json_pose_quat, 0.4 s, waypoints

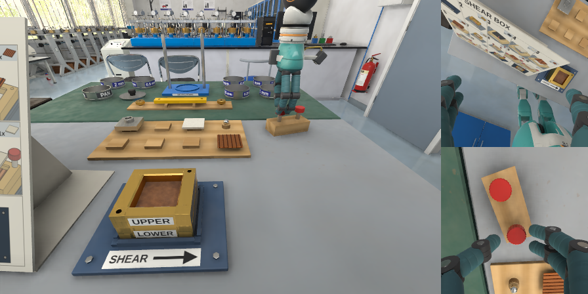R 560 -388 78, 0 0 -100, -92 40 0, 35, tips 0 -26 145, 12 26 146, -12 26 146. L 504 206 425, 0 0 -100, 0 -100 0, 126, tips 0 75 145, 12 -74 147, -12 -74 147. Base. Head -25 33. Camera 189 -38 258, 76 -35 -54, -42 -91 0
{"right": {"position": [0.560, -0.388, 0.078], "rotation": [0.000, -0.549, 0.836, 0.001], "gripper": 0.035, "thumb": [0.000, -0.026, 0.145], "index": [0.012, 0.026, 0.146], "middle": [-0.012, 0.026, 0.146]}, "left": {"position": [0.504, 0.206, 0.425], "rotation": [0.000, 1.000, 0.001, 0.002], "gripper": 0.126, "thumb": [0.000, 0.075, 0.145], "index": [0.012, -0.074, 0.147], "middle": [-0.012, -0.074, 0.147]}, "base": [0.000, 0.000, 0.000], "head": [-0.435, 0.575]}

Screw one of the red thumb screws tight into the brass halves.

{"right": {"position": [0.561, -0.387, 0.067], "rotation": [0.001, -0.549, 0.836, 0.001], "thumb": [0.000, -0.027, 0.145]}}
